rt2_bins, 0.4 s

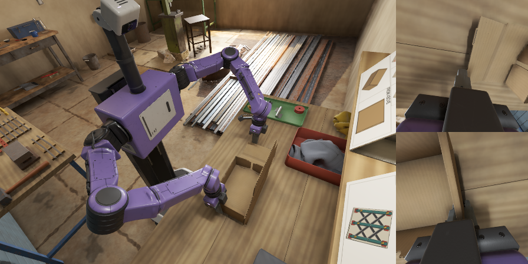R 478 -142 17, 21 -4 -98, -3 -100 3, 15. L 490 258 42, -1 -10 -100, -4 -99 10, 0. Base. Camera 649 -418 815, -44 56 -71, 85 51 -13

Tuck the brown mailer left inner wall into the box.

0 128 128 128 128 128 128 217 127 103 141 82 129 128 255 128 128 128
